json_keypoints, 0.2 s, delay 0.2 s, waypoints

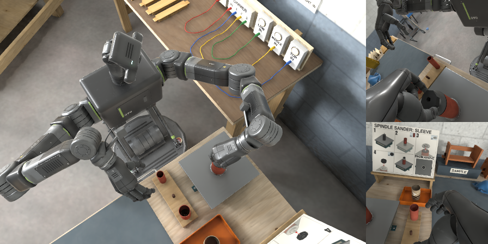R 454 -122 254, 12 48 -87, 97 -24 0, 74, tips 15 2 125, 21 91 126, 4 91 126, -13 92 121, -28 93 108. L 525 129 197, 0 -1 -100, 34 94 -1, 18, tips 17 -25 124, 14 -72 125, 7 -45 63, -10 -43 56, -22 -41 51. Base. Camera 717 -112 1099, -38 21 -90, 57 82 -5
{"right": {"points": [439.6, -179.9, 358.0, 408.6, -110.9, 253.8, 499.7, -133.1, 254.1], "thumb": [14.9, 2.3, 124.6], "index": [20.8, 90.9, 125.6], "middle": [4.0, 91.2, 125.9], "ring": [-12.9, 91.7, 121.1], "little": [-27.8, 92.8, 107.9]}, "left": {"points": [525.0, 129.5, 316.8, 531.3, 146.6, 196.6, 518.3, 110.7, 196.9], "thumb": [17.3, -25.1, 123.8], "index": [14.1, -71.8, 125.1], "middle": [6.8, -44.7, 62.8], "ring": [-9.7, -42.6, 56.0], "little": [-22.0, -41.5, 50.6]}, "base": [0.0, 0.0, 0.000]}

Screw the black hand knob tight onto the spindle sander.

{"right": {"points": [440.7, -181.1, 357.2, 409.5, -111.9, 253.1, 500.8, -134.2, 253.4], "thumb": [14.9, 1.8, 124.6], "index": [20.7, 91.1, 125.6], "middle": [4.1, 91.4, 126.0], "ring": [-12.8, 91.9, 121.1], "little": [-27.7, 92.9, 108.2]}, "left": {"points": [525.7, 128.4, 316.9, 529.7, 139.0, 196.9, 521.4, 116.8, 197.0], "thumb": [15.3, -39.5, 119.3], "index": [17.1, -52.8, 119.6], "ring": [-9.8, -42.8, 56.0], "little": [-21.4, -40.6, 51.2]}, "base": [0.0, -0.1, 0.000]}
